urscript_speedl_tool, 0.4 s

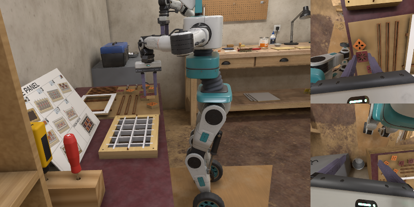R 62 169 1686, 0 100 0, -23 0 -97, 128. L -46 376 1166, 1 100 1, -100 1 -4, 43. Base. Camera 450, -2 35 94, 100 5 0

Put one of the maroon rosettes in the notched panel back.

speedl(in_tool([0.000, 0.000, 0.000, 0.00, 0.00, 0.00]), a=5) # right
rq_move(0) # right
speedl(in_tool([0.191, 0.053, -0.101, 0.03, -0.09, -0.62]), a=5) # left
rq_move(188) # left
set_base([0.000, 0.000, 0.000])
